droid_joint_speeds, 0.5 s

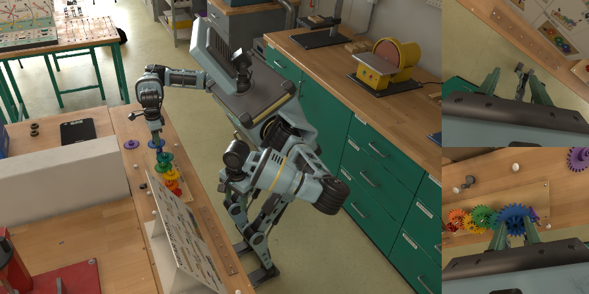R joints 121 36 -81 110 -83 99 -101, 460 -139 145, 0 1 -100, -8 -100 -1, 33. L joints 146 83 -95 128 -72 107 -114, 345 383 194, 0 0 -100, 31 -95 0, 60. Torso joints 402. Base. Camera 776 1168 1131, -34 -71 -62, -90 44 -1

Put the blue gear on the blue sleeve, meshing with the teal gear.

[-0.02, 0.01, -0.01, 0.02, -0.01, -0.01, 0.01, 0.80, 0.00, 0.00, 0.00, 0.00, 0.00, 0.00, 0.00, 0.46, 0.000, 0.000, 0.000, 0.000]
